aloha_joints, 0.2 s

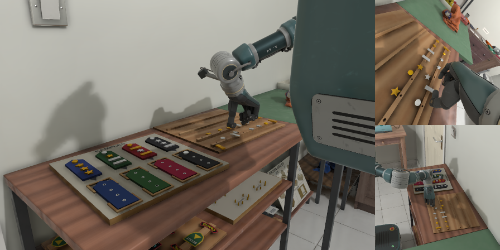R joints 104 52 -125 109 -109 94 -33, 481 -303 893, 0 4 -100, 0 -100 -4, 20, tips 17 23 106, 17 72 108, 6 44 74, -10 40 66, -21 39 59. Torso joints 687. Base. Camera -37 399 1175, 70 -65 -30, -68 -73 -1
[1.821, 0.916, -2.187, 1.904, -1.906, 1.636, -0.568, 0.20, 0.017, 0.023, 0.106, 0.017, 0.072, 0.108, 0.006, 0.044, 0.074, -0.010, 0.040, 0.066, -0.021, 0.039, 0.059, 0.687, 0.000, 0.000, 0.000]

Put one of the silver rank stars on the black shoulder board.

[1.794, 1.014, -2.183, 1.874, -2.002, 1.620, -0.682, 0.21, 0.017, 0.023, 0.106, 0.017, 0.072, 0.109, 0.006, 0.044, 0.074, -0.010, 0.041, 0.065, -0.021, 0.039, 0.059, 0.688, 0.000, 0.000, 0.000]
